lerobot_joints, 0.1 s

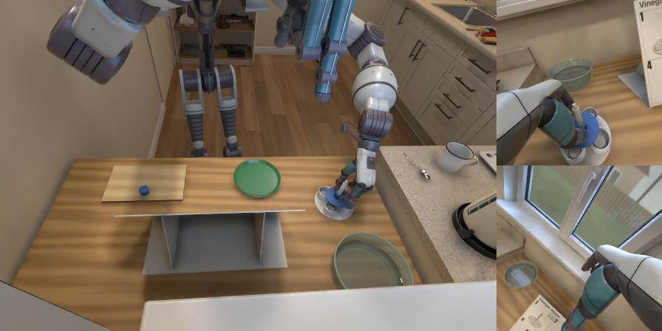R joints 100 14 -45 88 45 -113 47, 766 5 601, 0 0 -100, 100 0 0, 83, tips 21 -14 152, 22 125 154, 9 55 93. L joints 49 62 -50 100 63 -41 33, 690 320 65, -3 -34 -94, -100 9 0, 12, tips 21 -35 153, 23 -78 155, 9 -56 79. Torso joints 538. Base. Camera 1060 -165 761, -61 23 -76, 28 96 6
{"right_j1.pos": 99.9, "right_j2.pos": 14.4, "right_j3.pos": -45.3, "right_j4.pos": 87.6, "right_j5.pos": 45.2, "right_j6.pos": -113.0, "right_j7.pos": 47.4, "right_grip.pos": 70, "right_thumb_x.pos": 21.4, "right_thumb_y.pos": -13.8, "right_thumb_z.pos": 151.9, "right_index_x.pos": 22.0, "right_index_y.pos": 125.5, "right_index_z.pos": 154.1, "right_middle_x.pos": 8.5, "right_middle_y.pos": 54.6, "right_middle_z.pos": 93.3, "left_j1.pos": 48.6, "left_j2.pos": 61.8, "left_j3.pos": -50.5, "left_j4.pos": 99.7, "left_j5.pos": 63.4, "left_j6.pos": -41.3, "left_j7.pos": 33.3, "left_grip.pos": 10, "left_thumb_x.pos": 21.3, "left_thumb_y.pos": -34.9, "left_thumb_z.pos": 153.0, "left_index_x.pos": 23.4, "left_index_y.pos": -77.6, "left_index_z.pos": 154.8, "left_middle_x.pos": 9.0, "left_middle_y.pos": -56.2, "left_middle_z.pos": 78.6, "t1.pos": 537.6, "forward.pos": 0.0, "left.pos": 0.0, "turn_left.pos": 0.0}

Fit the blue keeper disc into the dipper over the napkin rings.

{"right_j1.pos": 99.9, "right_j2.pos": 14.4, "right_j3.pos": -45.3, "right_j4.pos": 87.6, "right_j5.pos": 45.2, "right_j6.pos": -112.9, "right_j7.pos": 47.4, "right_grip.pos": 70, "right_thumb_x.pos": 21.2, "right_thumb_y.pos": -13.5, "right_thumb_z.pos": 151.9, "right_index_x.pos": 21.8, "right_index_y.pos": 129.6, "right_index_z.pos": 152.5, "right_middle_x.pos": 8.3, "right_middle_y.pos": 54.8, "right_middle_z.pos": 92.8, "left_j1.pos": 48.2, "left_j2.pos": 61.4, "left_j3.pos": -50.6, "left_j4.pos": 99.4, "left_j5.pos": 62.9, "left_j6.pos": -40.8, "left_j7.pos": 33.4, "left_grip.pos": 0, "left_thumb_x.pos": 22.3, "left_thumb_y.pos": -42.6, "left_thumb_z.pos": 151.3, "left_index_x.pos": 23.8, "left_index_y.pos": -69.8, "left_index_z.pos": 152.6, "left_middle_x.pos": 9.0, "left_middle_y.pos": -56.2, "left_middle_z.pos": 78.6, "t1.pos": 537.8, "forward.pos": 0.1, "left.pos": 0.0, "turn_left.pos": 0.0}
